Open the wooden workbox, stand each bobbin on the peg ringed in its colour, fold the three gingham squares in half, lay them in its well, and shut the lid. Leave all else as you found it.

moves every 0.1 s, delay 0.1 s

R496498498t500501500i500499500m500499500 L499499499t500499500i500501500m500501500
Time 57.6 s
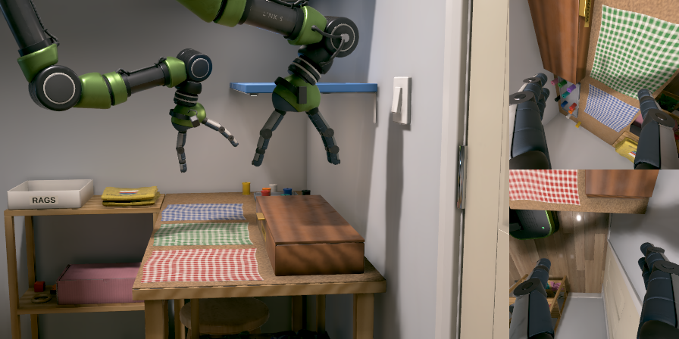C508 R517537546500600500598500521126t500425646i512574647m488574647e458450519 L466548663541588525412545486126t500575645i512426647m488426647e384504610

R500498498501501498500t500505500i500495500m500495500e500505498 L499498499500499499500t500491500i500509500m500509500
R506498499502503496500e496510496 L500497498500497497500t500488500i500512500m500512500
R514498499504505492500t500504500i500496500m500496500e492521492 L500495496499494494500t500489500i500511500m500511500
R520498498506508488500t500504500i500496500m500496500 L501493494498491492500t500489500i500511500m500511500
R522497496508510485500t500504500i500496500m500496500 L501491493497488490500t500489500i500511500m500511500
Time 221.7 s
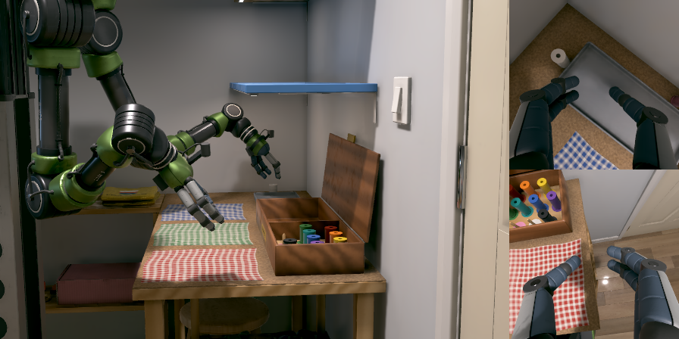C508 R477567554561579501500501400038t500471646i512527646m488527647e388561590 L510579785540586532562500422043t500531645i512470647m488470647e417551724

L498504553
L498503542500497501500
L498501526
hold
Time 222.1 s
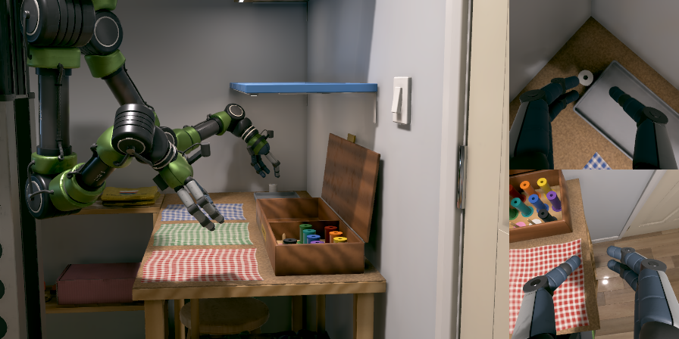C508 R477567554561579501500501400038t500471646i512527646m488527647e388561590 L509581800538587532565500424043t500531645i512470647m488470647e421546731

hold
hold
L500499500
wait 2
L500503499
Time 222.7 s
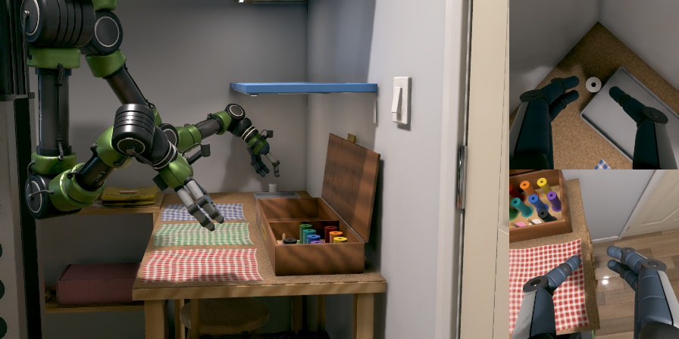C508 R477567554561579501500501400038t500471646i512527646m488527647e388561590 L509581804538587533565500424043t500531645i512470647m488470647e422545734

L501507500
L502514500
L503519501
L504523502
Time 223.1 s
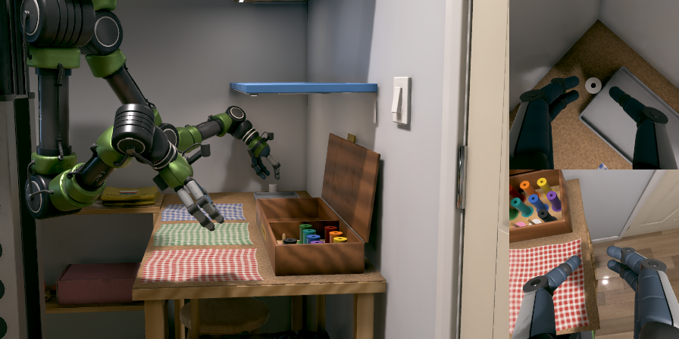C508 R477567554561579501500501400038t500471646i512527646m488527647e388561590 L510585804538587533565500424043t500531645i512470647m488470647e422545734

L504524502
L504521502
L503517501500499500500
hold
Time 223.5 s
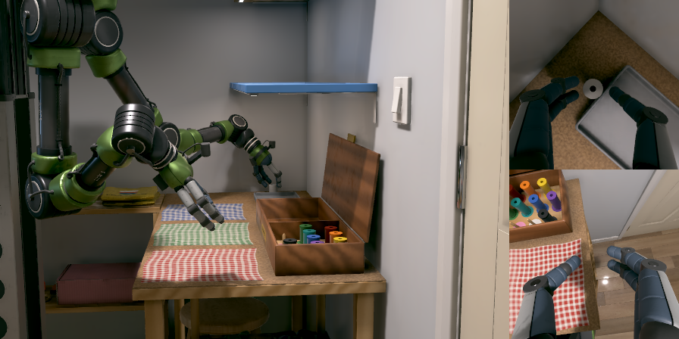C508 R477567554561579501500501400038t500471646i512527646m488527647e388561590 L511592805538587533565500424043t500531645i512470647m488470647e423544734

hold
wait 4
L499499499
L499499498
hold
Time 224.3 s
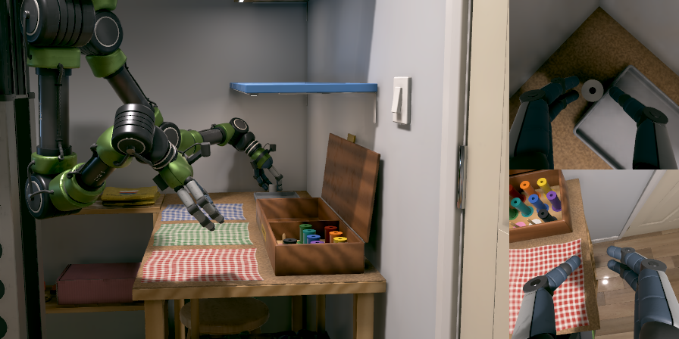C508 R477567554561579501500501400038t500471646i512527646m488527647e388561590 L512593805537587533566500425043t500531645i512470647m488470647e423544734

hold
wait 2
Lt500495500i500505500m500505500
hold
Li500505500m500505500
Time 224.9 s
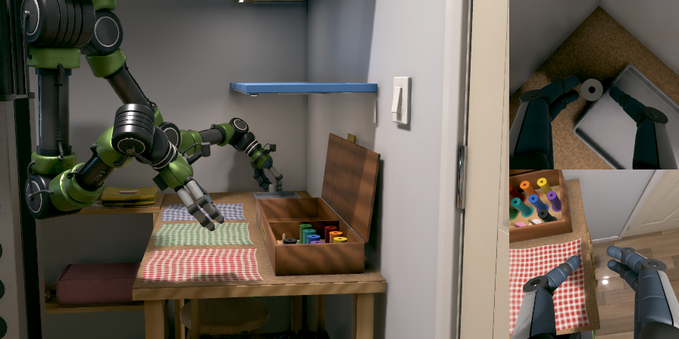C508 R477567554561579501500501400038t500471646i512527646m488527647e388561590 L512593805537587533566500425042t500530645i512471647m488471647e423544734

Lt500495500i500505500m500505500
Li500505500m500505500
Lt500496500i500505500m500505500
Lt500496500i500506500m500505500
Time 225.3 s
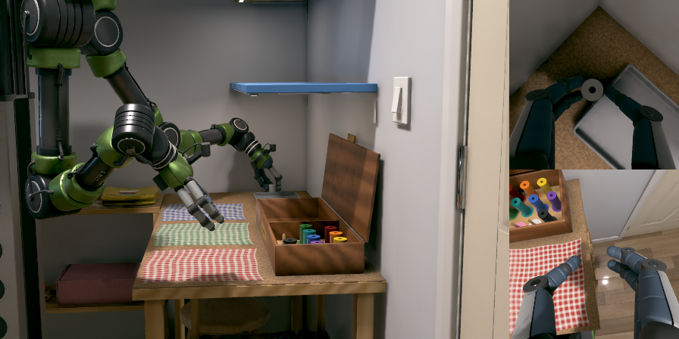C508 R477567554561579501500501400038t500471646i512527646m488527647e388561590 L512593805537587533566500425029t500524645i512478647m488477647e423544734

Lt500496500i500506500m500505500
Lt500501500i500502500m500502500
Lt500496499i500503499m500502499
Lt500492497i500505497m500505498
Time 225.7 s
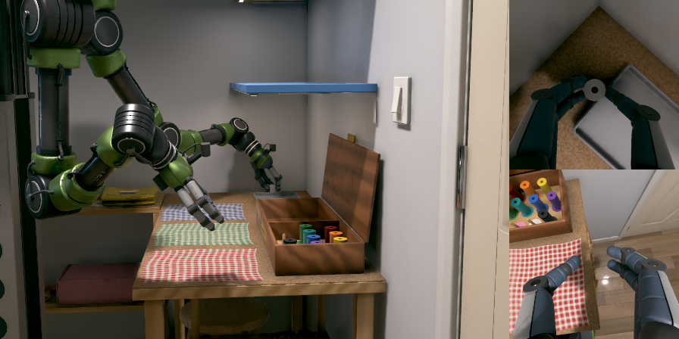C508 R477567554561579501500501400038t500471646i512527646m488527647e388561590 L512593805537587533566500425024t500523646i512482647m488481647e423544734

Lt500488496i500508497m500507497
hold
Lm500508498
hold
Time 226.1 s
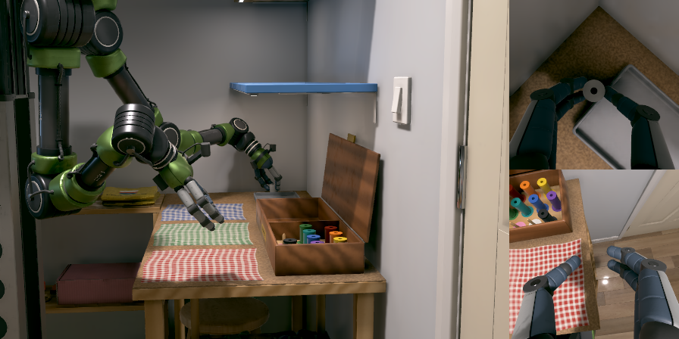C508 R477567554561579501500501400038t500471646i512527646m488527647e388561590 L512593805537587533566500425021t500520645i512482646m488481646e423544734

hold
L499487499i500508497
L499476499
L498463499500501500500
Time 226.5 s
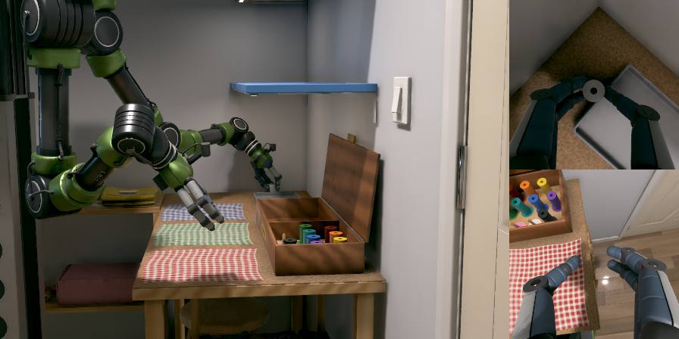C508 R477567554561579501500501400038t500471646i512527646m488527647e388561590 L512592805537587533566500425021t500520645i512482646m488482647e423544734

L497459497500502499500
L496462491501504498500
L495471482502506498500
L494478469502508497500
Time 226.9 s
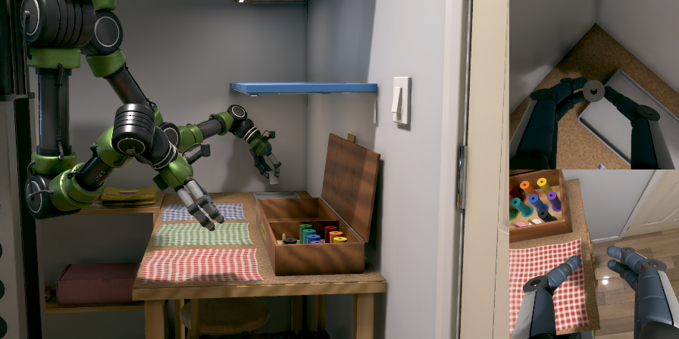C508 R477567554561579500500501400038t500471646i512527646m488527647e388561590 L511581804539586532564500423021t500520645i512482646m488482647e423544734

L494483457502509497500
L494486444502509496500
L494488435502509496500
L494490428502509496500
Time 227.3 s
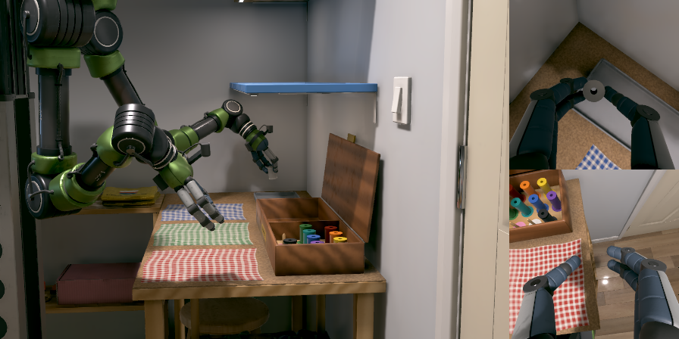C508 R477567554561579500500500400038t500471646i512527646m488527647e388561590 L510575791545584531557500418021t500520645i512482646m488482647e419549728

L494492424502509497500
L495493424502509497500
L495494425502509497500
L495496429502509497500
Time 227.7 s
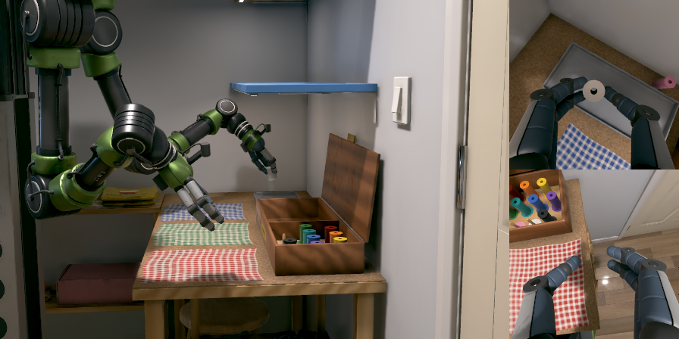C508 R477567554561579500500501400038t500471646i512527646m488527647e388561590 L509573768550582528549500413021t500520645i512482646m488482647e412556715

L496497433501509497500
L497498437500508498500
L497498439500508499500
L497499440500508499500
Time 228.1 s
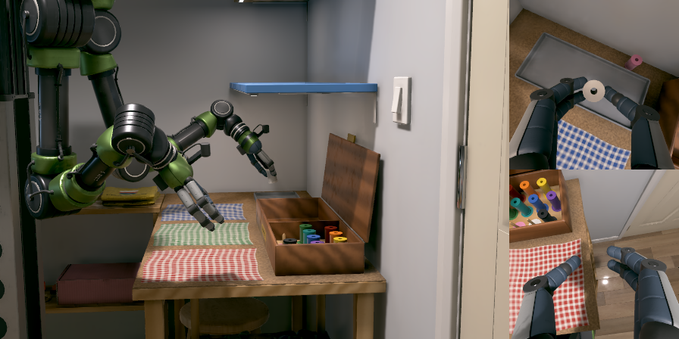C508 R477567554561579501500501400038t500471646i512527646m488527647e388561590 L508572745555580524540500408021t500520645i512482646m488482647e403560703

L497499440500508499500
L497499440500508499500
L497499440499508500500
L497498440500508500500
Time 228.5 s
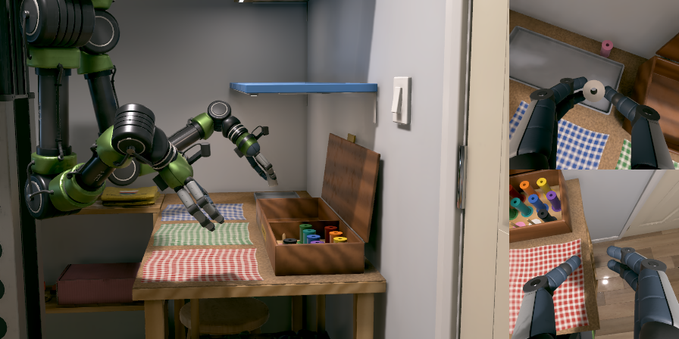C508 R477567554561579501500501400038t500471646i512527646m488527647e388561590 L507572726557579520533500405021t500520645i512482646m488482647e398561697

L497499439499508500500
L498499439500508500500
L498499440500508499500
L498499440500508499500
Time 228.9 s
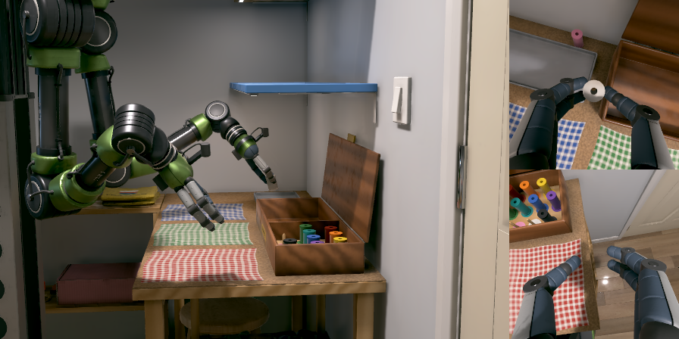C508 R477567554561579501500501400038t500471646i512527646m488527647e388561590 L507572707559579515525501403021t500520645i512482646m488482647e394562694

L498499440499508499500
L498499440499508500500
L499499440499508500500
L500499440500508500500i500508498m500508497
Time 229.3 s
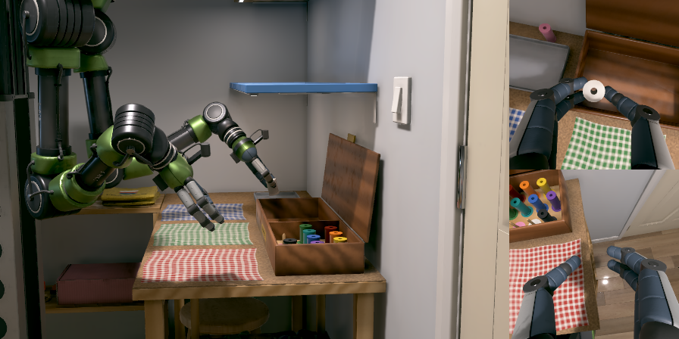C508 R477567554561579501500501400038t500471646i512527646m488527647e388561590 L507572689560579510517500401021t500520645i512482646m488482647e392562692

L500499439500508499500
L500499440500508499500
L500499440499508499500
L501499440499508500500
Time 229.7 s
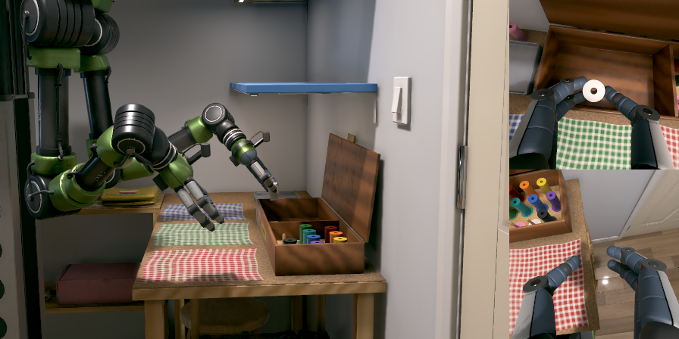C508 R477567554561579501500501400038t500471646i512527646m488527647e388561590 L508572670561579506509501400020t500520645i512482647m488482646e393562691

L501499440499508500500
L502499440500507500500
L502499440500507500500
L502500440500507500500
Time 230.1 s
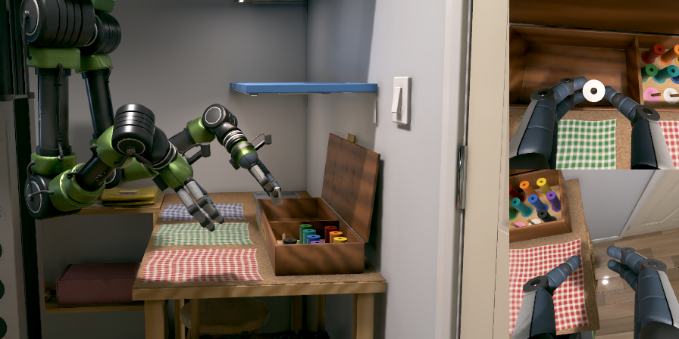C508 R477567554561579501500501400038t500471646i512527646m488527647e388561590 L508572654561579502502500400020t500520645i512482647m488482646e396562690

L502500440499507500500
L502500440499506500500
L503500440499506501500
L503500441500506501500
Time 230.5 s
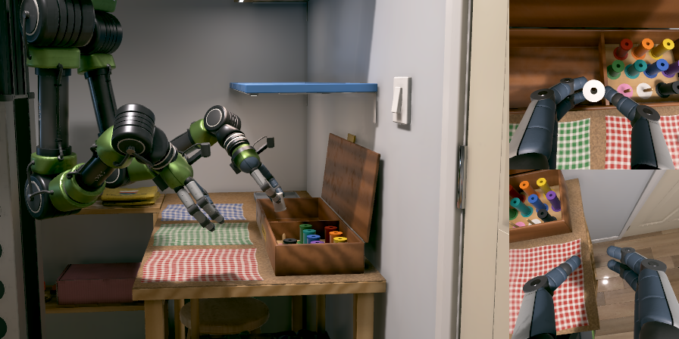C508 R477567554561579501500501400038t500471646i512527646m488527647e388561590 L510572633561579497495500400020t500520645i512482647m488482646e403560685

L503500440500507501500
L503500441500507500500
L503500442499506500500
L502500449499505500500
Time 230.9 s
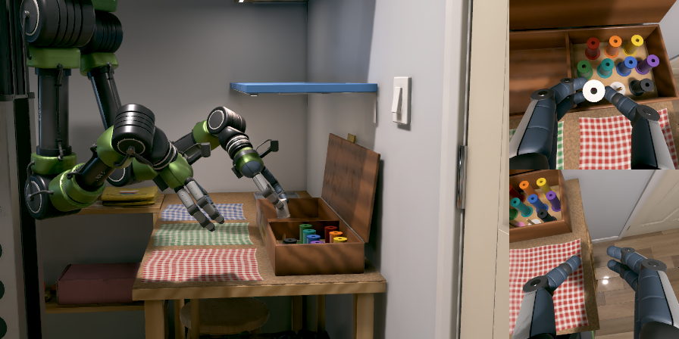C508 R477567554561579501500501400038t500471646i512527646m488527647e388561590 L511572617560580494489501401020t500520645i512482647m488482646e409559679

L502500459500504501500
L502504471500503504500
L503508481501502507500
L502511489501501510500
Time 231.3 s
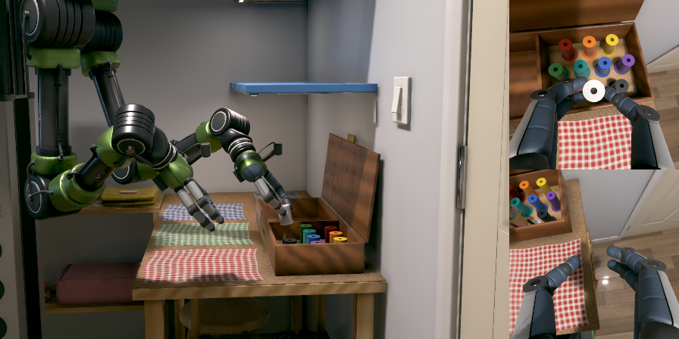C508 R477567554561579501500501400038t500471646i512527646m488527647e388561590 L512574603557582491484500401020t500520645i512482647m488482646e416555672

L501510495501501510500
L500506498501500507500
hold
hold
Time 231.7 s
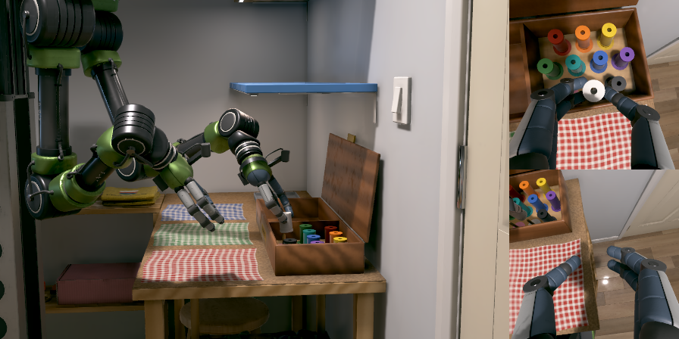C508 R477567554561579501500501400038t500471646i512527646m488527647e388561590 L513576601550586492484500401020t500520645i512482647m488482646e419554670

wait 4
L500500502
hold
hold
hold
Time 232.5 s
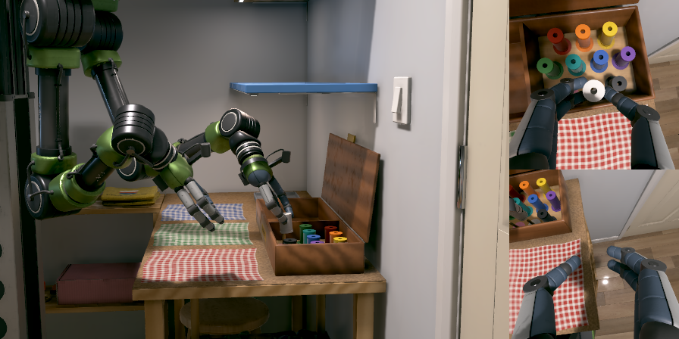C508 R477567554561579501500501400038t500471646i512527646m488527647e388561590 L513577602550587492484500401020t500520645i512482647m488482646e419553670

hold
L499500501500500502500
L501501501501500504500
L502502502502500506500
L503503502503500508500
L502504502503500507500
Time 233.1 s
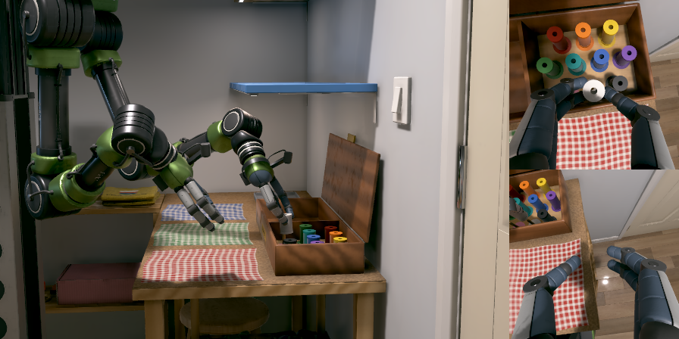C508 R477567554561579501500501400038t500471646i512527646m488527647e388561590 L513577602547588493484501401020t500520645i512482647m488482646e421553669

L501504501
L500505501
L499506501
L499506501
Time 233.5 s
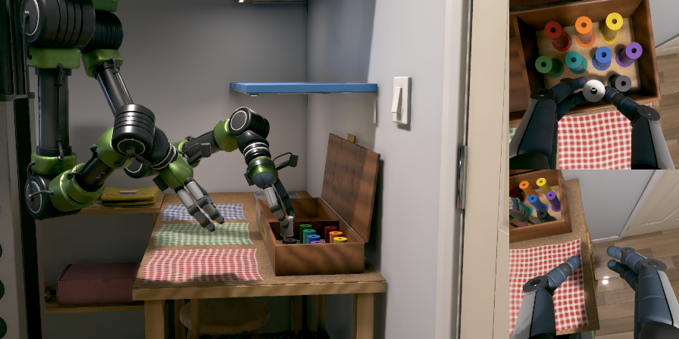C508 R477567554561579501500501400038t500471646i512527646m488527647e388561590 L514579602541591495484502401020t500520645i512482647m488482646e424551668

L499507501
L499507501
L499507501
L499506501
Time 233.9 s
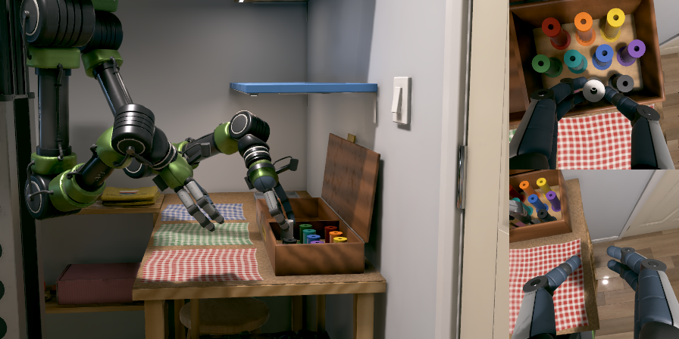C508 R477567554561579501500501400038t500471646i512527646m488527647e388561590 L514581602541591495484502401020t500520645i512482647m488482646e423551668

L499506501
L499506500
L499507500
hold
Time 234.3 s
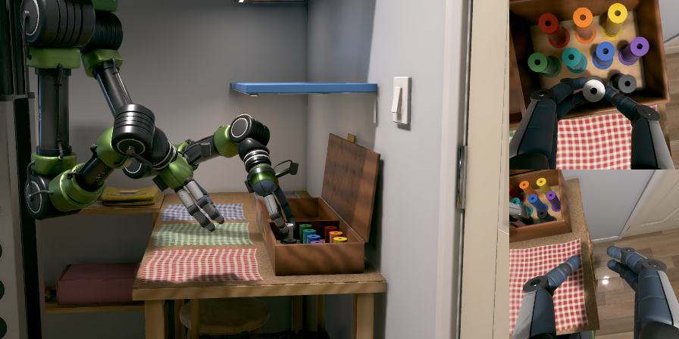C508 R477567554561579501500501400038t500471646i512527646m488527647e388561590 L514583602541591495484502401020t500520645i512482647m488482646e423552668

L499503501
hold
hold
hold
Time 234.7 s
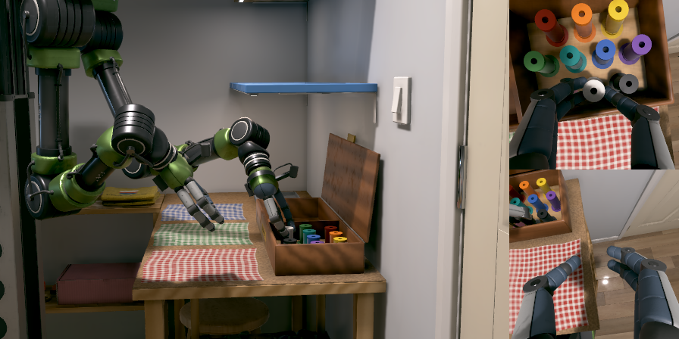C508 R477567554561579501500501400038t500471646i512527646m488527647e388561590 L514585602541591495484502401020t500520645i512482647m488482646e423552668

Lt500493498i500506498m500506498
Lt500498499i500502499m500502499
Lt500501500i500499500m500499500
Lt500502500i500498500m500498500
Lt500503500i500497500m500497500
Lt500504500i500496500m500496500
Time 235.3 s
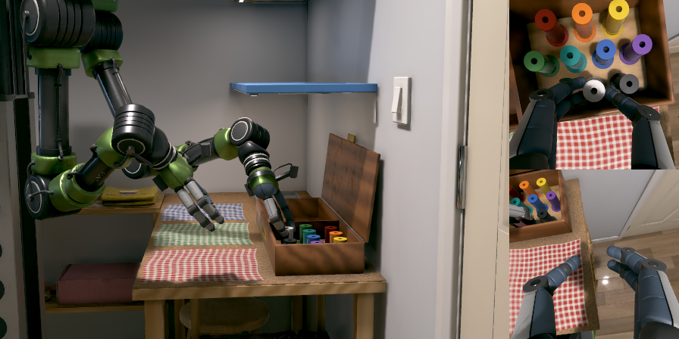C508 R477567554561579501500501400038t500471646i512527646m488527647e388561590 L514585602541591495484502401024t500522645i512480647m488480646e423552668

Lt500503500
Lt500501500i500496500m500497500
Lt500501500m500498500
Lm500498500
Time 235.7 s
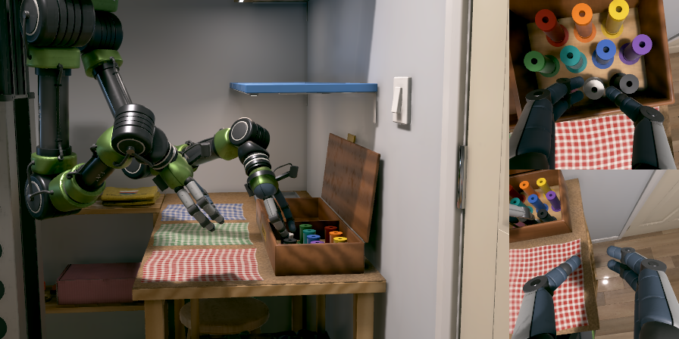C508 R477567554561579501500501400038t500471646i512527646m488527647e388561590 L514585602541591495484502401031t500525645i512476647m488477646e423552668

hold
hold
L497488501t500505501i500495500m500495501
L495477502m500495501
L493471508499500497500m500496500
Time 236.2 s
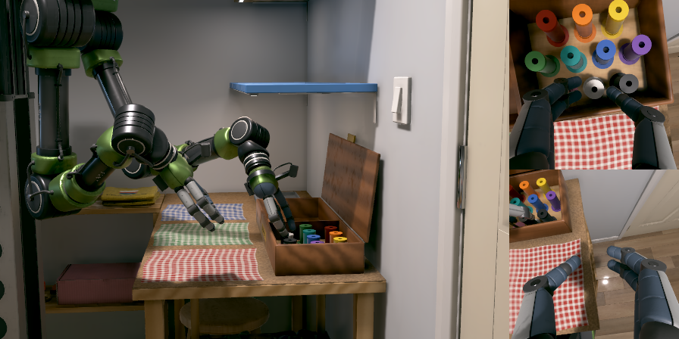C508 R477567554561579501500501400038t500471646i512527646m488527647e388561590 L513582602541591495484502401040t500529646i512472647m488472647e423552668

L493473518498500493500t500502500
L492481538497500489500
L492487556497499487500m500499500
L492492568497499487500
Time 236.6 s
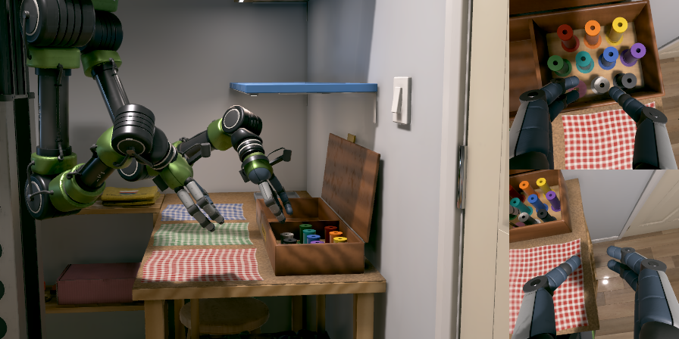C508 R477567554561579501500501400038t500471646i512527646m488527647e388561590 L512576608548588493484501401043t500531646i512470647m488471647e420554671

L492495571497499489500
L494497570
L495499568499499496500
L497499567
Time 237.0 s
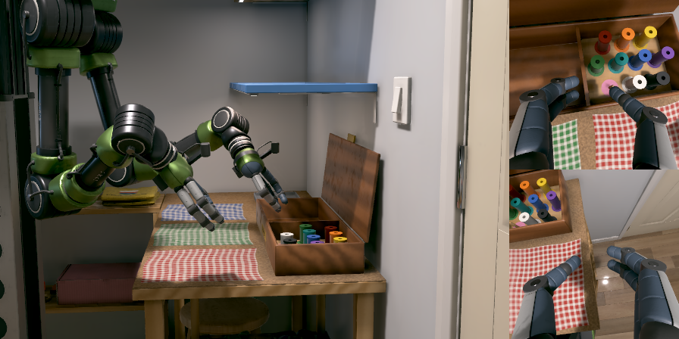C508 R477567554561579501500501400038t500471646i512527646m488527647e388561590 L510574632557581491485500401044t500531646i512470647m488470647e406560684

L499500566
L501499566
L502499567
L503499567
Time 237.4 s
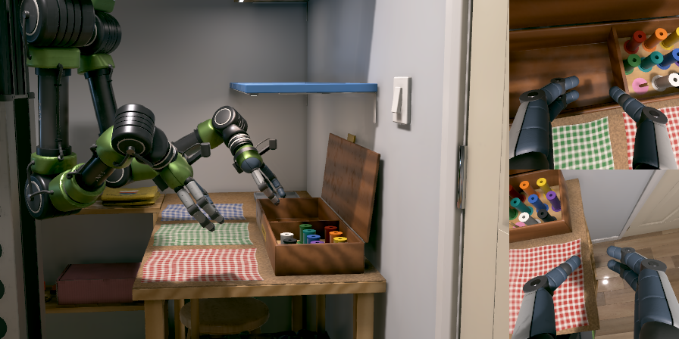C508 R477567554561579501500501400038t500471646i512527646m488527647e388561590 L510574653558581491485500401044t500531646i512470647m488470647e401561689

L504500567
L506499566
L507499566
L508499565500499500500
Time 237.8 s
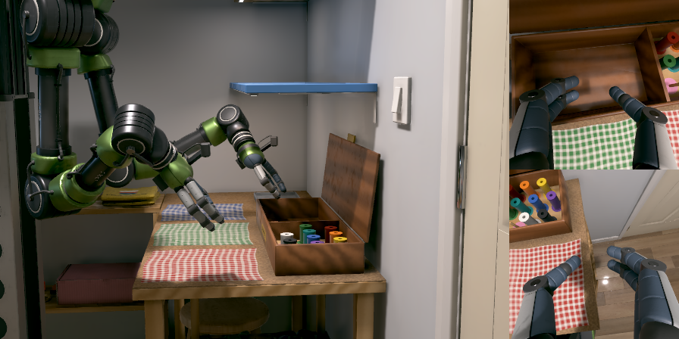C508 R477567554561579501500501400038t500471646i512527646m488527647e388561590 L512574673558581491485500401044t500531646i512470647m488470647e402561692

L509500564
L509499562
L511499561
L512499559501499500500
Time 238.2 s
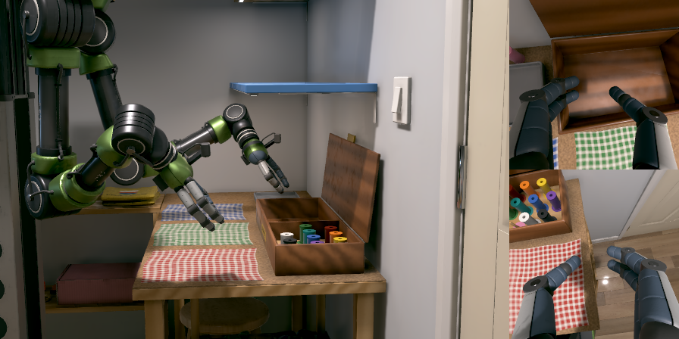C508 R477567554561579501500501400038t500471646i512527646m488527647e388561590 L515574692558581491486500401044t500531646i512470647m488470647e406560697

L514500558501499501500
L518502557501499503500
L523504556501499504500
L529507555501499505500
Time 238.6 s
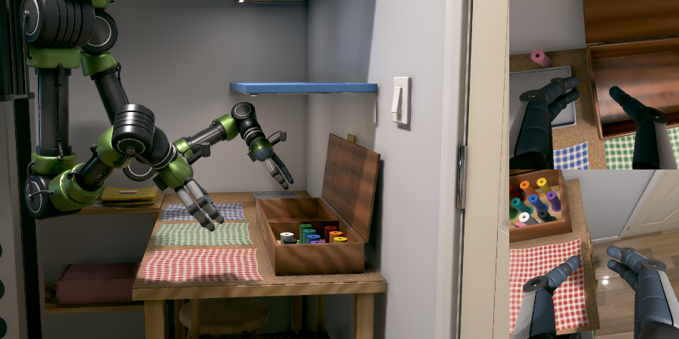C508 R477567554561579501500501400038t500471646i512527646m488527647e388561590 L520575710556582492486500401044t500531646i512470647m488470647e415557703

L533509554501499505500
L537510553501499504500
L539511551501499504500
L535510543501499504500
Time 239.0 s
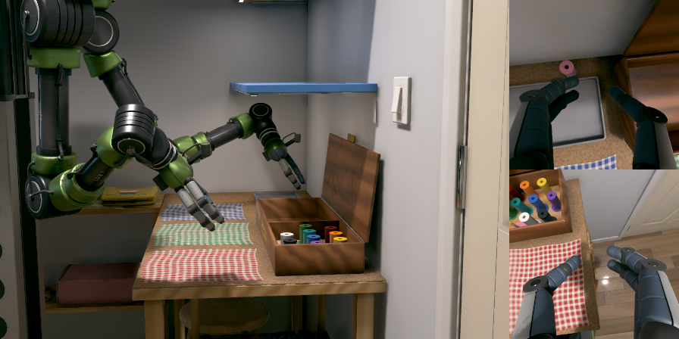C508 R477567554561579501500501400038t500471646i512527646m488527647e388561590 L529578725552585493487500401044t500531646i512470647m488470647e425552710

L528508534
L518504521
L509501511
hold
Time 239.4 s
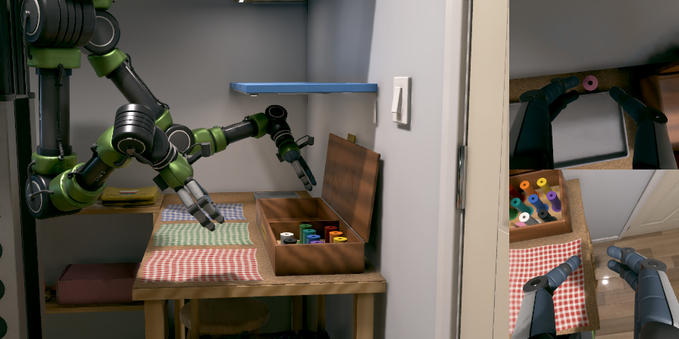C508 R477567554561579501500501400038t500471646i512527646m488527647e388561590 L538581736550587493487500401044t500531646i512470647m488470647e437544718

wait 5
L499499499
hold
hold
L500503499
L501508498
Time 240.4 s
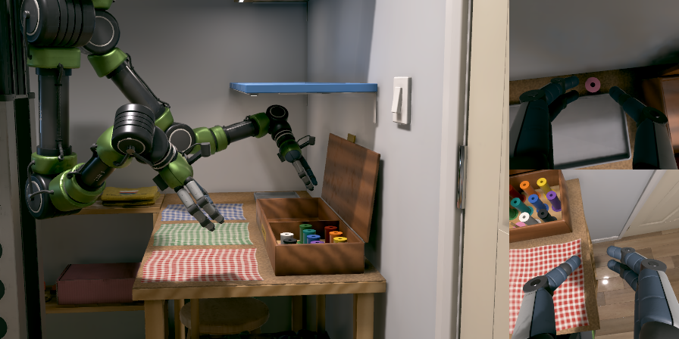C508 R477567554561579501500501400038t500471646i512527646m488527647e388561590 L539581736550586494488500401044t500531646i512470647m488470647e437544718

L502515498
L504520498
L504524498
L505525498
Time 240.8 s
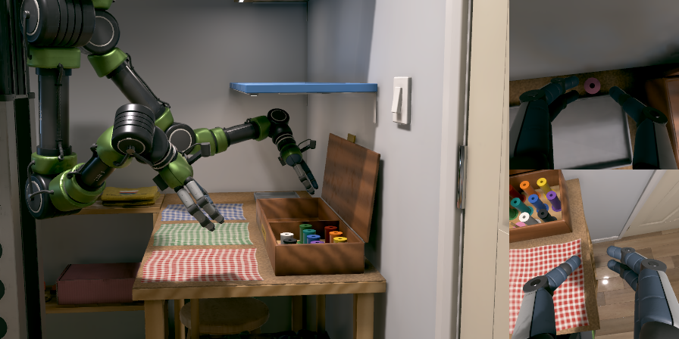C508 R477567554561579501500501400038t500471646i512527646m488527647e388561590 L540585735550587494488500401044t500531646i512470647m488470647e437543718

L504522498
L503517499
L502510499
hold
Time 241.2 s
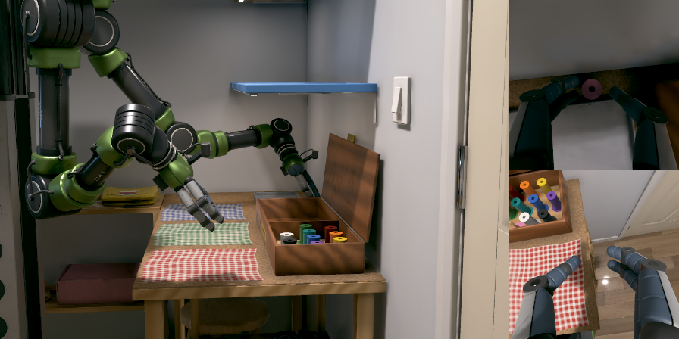C508 R477567554561579501500501400038t500471646i512527646m488527647e388561590 L541592735550587494488500401044t500531646i512470647m488470647e438543718

hold
L499500500
hold
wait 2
Lt500495500i500505500m500504500
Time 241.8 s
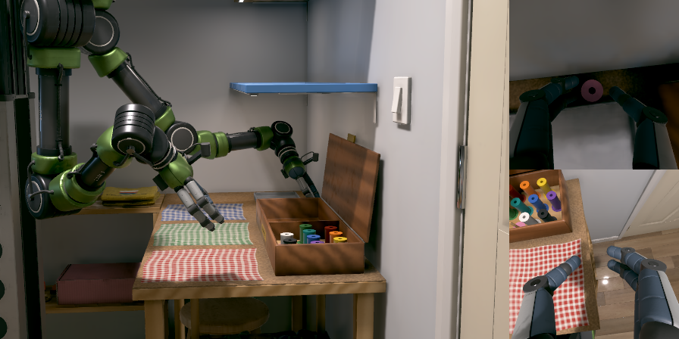C508 R477567554561579501500501400038t500471646i512527646m488527647e388561590 L541593735550586494488500401044t500531646i512470647m488470647e438542718

L499499499m500505500
Lt500495500i500505500m500505500
Lt500495500i500505500m500505500
Lt500495500i500505500m500505500
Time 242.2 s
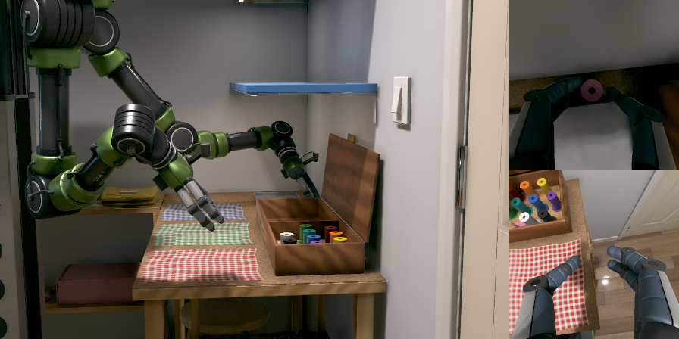C508 R477567554561579501500501400038t500471646i512527646m488527647e388561590 L541593735550586494488500401032t500525646i512476647m488476647e438543718

Lt500494500i500505500m500505500
Lt500494500i500505500m500505500
Lt500494500i500505500m500505500
Lt500498500i500501500m500501500
Lt500495497i500504498m500504498
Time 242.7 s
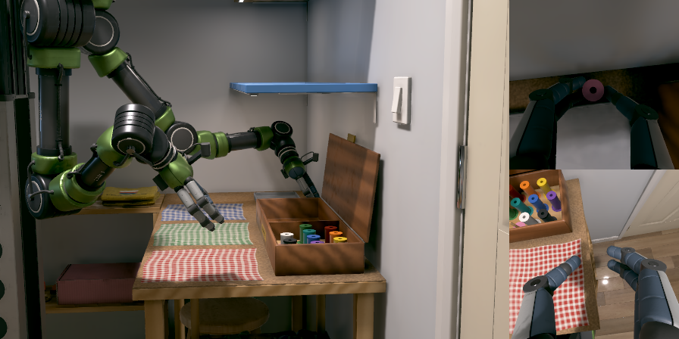C508 R477567554561579501500501400038t500471646i512527646m488527647e388561590 L541593735550586494488500401023t500520646i512480647m488479647e438543718

Lt500491496i500507497m500507497
Lt500488496i500509497m500510497
Lt500489496m500509497
hold
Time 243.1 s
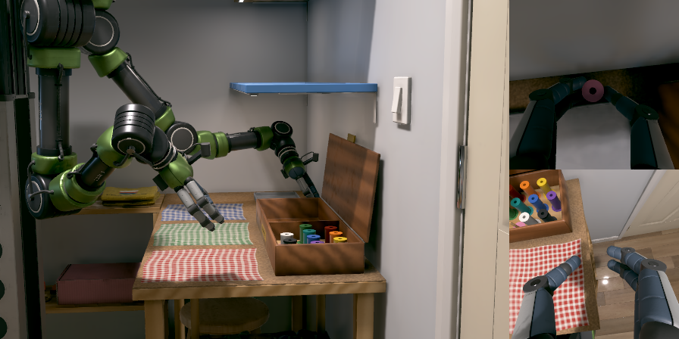C508 R477567554561579501500501400038t500471646i512527646m488527647e388561590 L541593735550587494488500401021t500519645i512481646m488480647e438543718

hold
L499488500t500491497
L499477500
L498464499
